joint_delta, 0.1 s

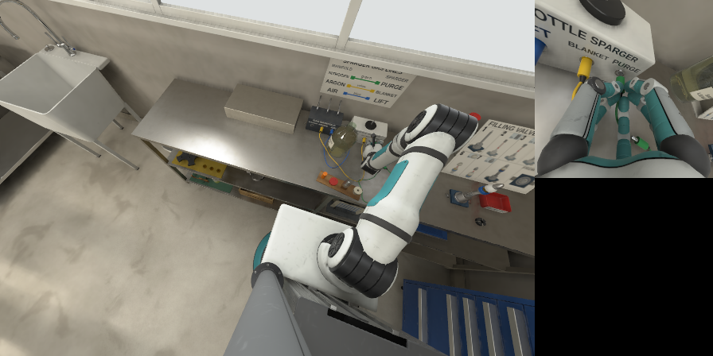R joints 14 65 101 2 -48 107, 729 -179 66, 85 -25 -47, -41 -87 -27, 13, tips 0 -14 146, 14 -5 147, 8 11 147, -9 12 146, -14 -4 146. Torso joints 806. Base. Camera -1 206 909, 38 13 -92, 33 -94 0

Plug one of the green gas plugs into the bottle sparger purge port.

R499506486501506500499t500500500i500500500m501500500r498494498l504505497 B500500500
